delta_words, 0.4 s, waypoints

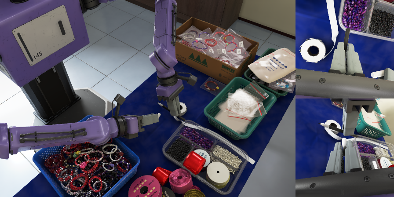R 4 670 472, 80 38 47, 60 -61 -52, 10. L 86 692 518, 22 92 -33, -60 -14 -79, 7. Camera 1316, -2 77 64, 100 2 0

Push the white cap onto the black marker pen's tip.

R right 3 up 12 away 28 tipnear 8 ccw 13 tipright 12 close 10 L right 27 up 32 near 41 tipnear 7 cw 14 tipleft 11 close 7
